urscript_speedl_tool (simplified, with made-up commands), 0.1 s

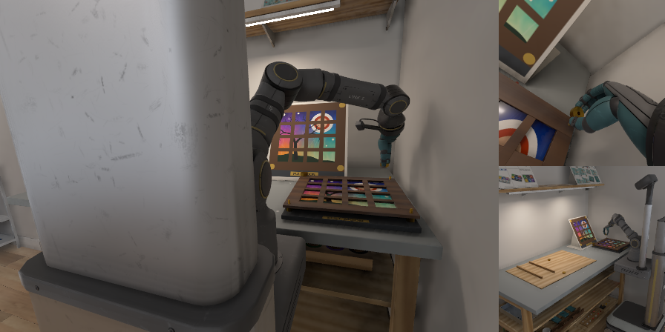R 415 185 763, -1 100 -1, 51 1 86, 18, tips 13 25 104, 18 56 105, 4 56 105. Base. Camera 273, -1 22 98, 100 6 0

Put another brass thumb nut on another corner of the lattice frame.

speedl(in_tool([-0.014, 0.001, 0.001, 0.00, 0.00, 0.00]), a=5)
rq_move(244)
set_thumb([0.000, 0.000, 0.000])
set_index([0.000, 0.000, 0.000])
set_middle([0.000, 0.000, 0.000])
set_base([0.000, 0.000, 0.00])
